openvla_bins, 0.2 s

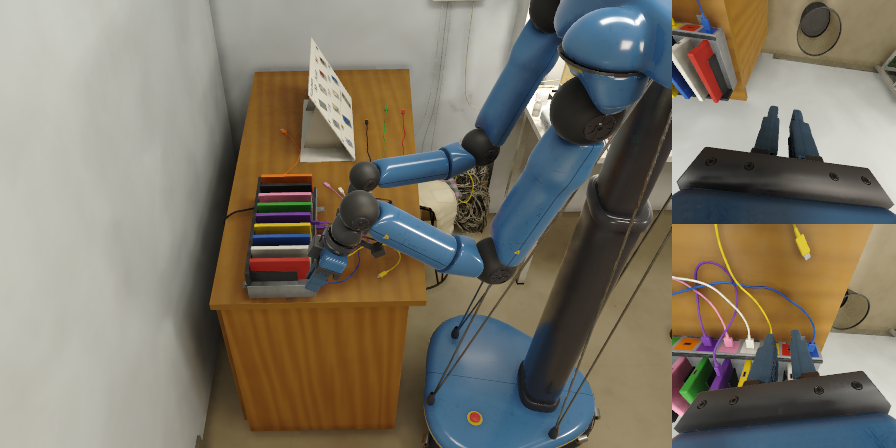R 32 51 1492, -17 74 65, 28 67 -69, 21. L -47 120 1178, -41 65 64, -5 68 -73, 18. Base. Camera 1915, -1 -73 -68

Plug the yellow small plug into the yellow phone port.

151 137 125 131 116 105 56 128 128 128 128 128 128 48 128 128 128
